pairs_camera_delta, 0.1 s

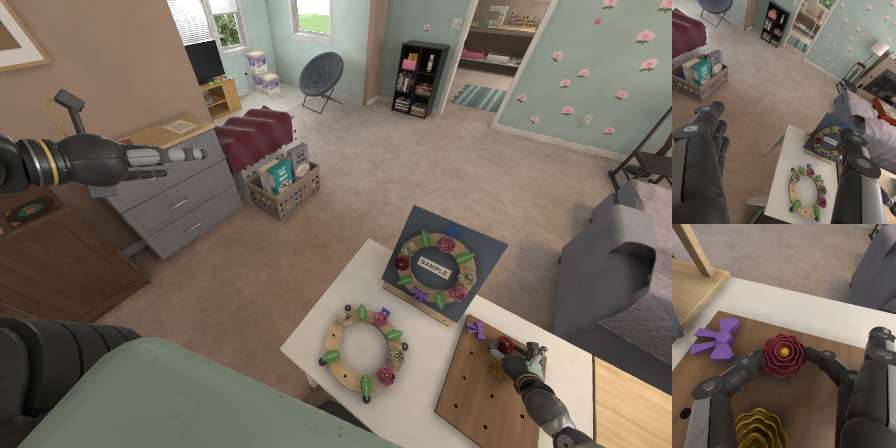R 545 391 760, 29 -13 95, 95 14 -28, 41, tips 0 -30 144, 23 95 136, 0 29 146, -23 95 136. L -304 -124 448, 49 -27 83, 86 4 -50, 126, tips 0 76 145, 23 -74 147, 0 -74 147, -23 -74 147. Base. Camera 861, 0 -68 -73

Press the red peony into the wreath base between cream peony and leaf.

R: position x=+0 y=-6 z=-7 grip=-15 thumb thumb_x=+0 thumb_y=+33 thumb_z=-13 index index_x=+0 index_y=-6 index_z=+4 middle middle_x=+0 middle_y=-48 middle_z=-25 ring ring_x=+0 ring_y=-7 ring_z=+5 | base forward=+0 left=+0 turn_left=+0.0
